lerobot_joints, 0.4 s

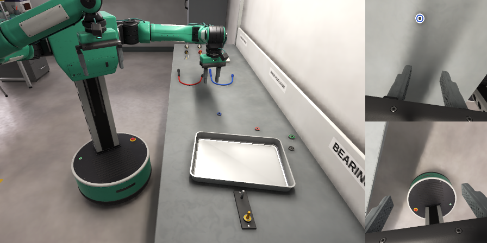R joints 102 18 -73 87 -79 111 -108, 577 -36 313, 0 0 -100, 0 -100 0, 110. L joints 81 65 -69 96 88 -104 10, 580 442 154, -1 0 -100, -34 -94 1, 46. Torso joints 592. Base. Camera 1329 -192 592, -69 44 -57, 53 85 0
{"right_j1.pos": 102.1, "right_j2.pos": 18.5, "right_j3.pos": -73.3, "right_j4.pos": 86.5, "right_j5.pos": -79.2, "right_j6.pos": 110.8, "right_j7.pos": -108.2, "right_grip.pos": 100, "left_j1.pos": 81.2, "left_j2.pos": 64.7, "left_j3.pos": -68.9, "left_j4.pos": 95.8, "left_j5.pos": 87.8, "left_j6.pos": -103.9, "left_j7.pos": 10.0, "left_grip.pos": 42, "t1.pos": 591.7, "forward.pos": 0.0, "left.pos": 0.0, "turn_left.pos": 0.0}

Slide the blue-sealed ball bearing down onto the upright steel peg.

{"right_j1.pos": 102.1, "right_j2.pos": 18.5, "right_j3.pos": -73.3, "right_j4.pos": 86.6, "right_j5.pos": -79.1, "right_j6.pos": 110.9, "right_j7.pos": -108.1, "right_grip.pos": 100, "left_j1.pos": 76.2, "left_j2.pos": 57.3, "left_j3.pos": -71.1, "left_j4.pos": 83.7, "left_j5.pos": 81.9, "left_j6.pos": -96.1, "left_j7.pos": -5.6, "left_grip.pos": 42, "t1.pos": 591.6, "forward.pos": 0.0, "left.pos": 0.0, "turn_left.pos": 0.0}
